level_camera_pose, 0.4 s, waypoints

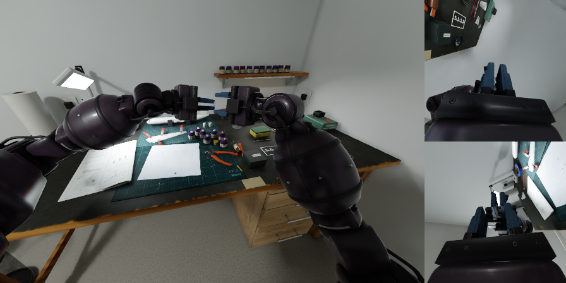R 27 124 413, -70 12 70, -7 97 -24, 36. L -11 136 444, 88 19 44, 6 -95 30, 9. Camera 387, 0 52 85, 100 0 0
R507531353430512570493597476036 L497534361588519544506405530009

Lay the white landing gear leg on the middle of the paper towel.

R515530346430512570493597476076 L494535360587523544511405528008
